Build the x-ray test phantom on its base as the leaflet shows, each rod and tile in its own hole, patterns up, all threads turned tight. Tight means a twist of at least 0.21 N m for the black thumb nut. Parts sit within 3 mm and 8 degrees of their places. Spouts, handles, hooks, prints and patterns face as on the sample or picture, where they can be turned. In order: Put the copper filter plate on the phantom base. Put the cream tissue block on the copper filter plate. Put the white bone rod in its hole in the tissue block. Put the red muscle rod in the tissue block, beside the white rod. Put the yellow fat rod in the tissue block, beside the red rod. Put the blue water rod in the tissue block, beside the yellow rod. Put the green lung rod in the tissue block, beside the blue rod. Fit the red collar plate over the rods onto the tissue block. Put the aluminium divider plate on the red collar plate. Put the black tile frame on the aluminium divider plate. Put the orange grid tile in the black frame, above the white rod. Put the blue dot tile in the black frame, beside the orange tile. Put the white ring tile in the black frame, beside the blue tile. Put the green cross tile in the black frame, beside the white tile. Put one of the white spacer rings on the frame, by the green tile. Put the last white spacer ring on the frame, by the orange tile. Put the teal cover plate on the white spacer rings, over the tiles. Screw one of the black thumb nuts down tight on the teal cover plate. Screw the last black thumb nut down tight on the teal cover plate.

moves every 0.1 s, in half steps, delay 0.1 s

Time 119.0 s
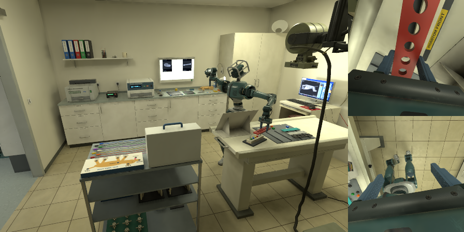C519 R629613847499600500456500590110e626572921 L721686659500600500444500583051e763621721

L483502507
L463506516
L453510522498500501500
L453510522
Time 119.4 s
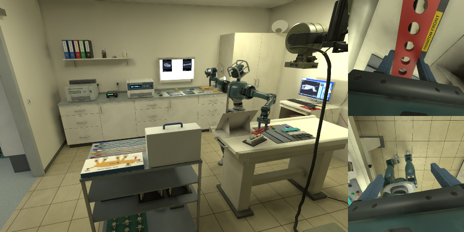C519 R629613847499600500456500590110e626572921 L714687661500600499444501583051e761621720

L465512515501500502500
L482514508
L493514504
L498512501
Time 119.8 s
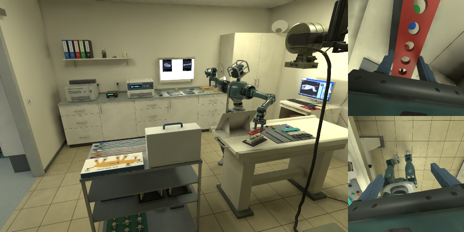C519 R629613847499600500456500590110e626572921 L709690664499600500444500583051e759621720

hold
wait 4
L498498501
hold
hold
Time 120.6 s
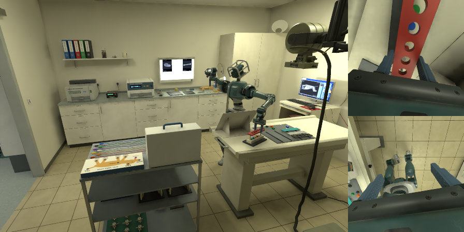C519 R629613847499600500456500590110e626572921 L709691664499600500444500583051e759621720

hold
L500502500
L500506500
L500510500
L498510501
L498510501
